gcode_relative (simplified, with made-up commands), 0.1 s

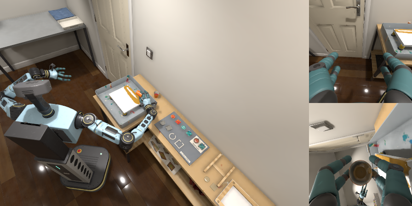R 444 -527 144, 88 48 -1, -10 17 -98, 38, tips 19 -27 131, 19 27 131, -19 27 131, -19 -27 131. L 508 137 197, 64 -57 -52, -67 -74 0, 100, tips 19 58 131, 19 -58 131, -19 -58 131, -19 58 131. Base. Camera -420 -643 1174, 61 0 -79, 11 -99 8

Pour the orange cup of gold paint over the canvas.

T1 G91 G1 X6.4 Y7.9 Z3.2 A-7.4 B2.5 C-0.3 S38.3
T2 G91 G1 X0.0 Y0.0 Z0.0 A0.0 B0.0 C0.0 S100.0
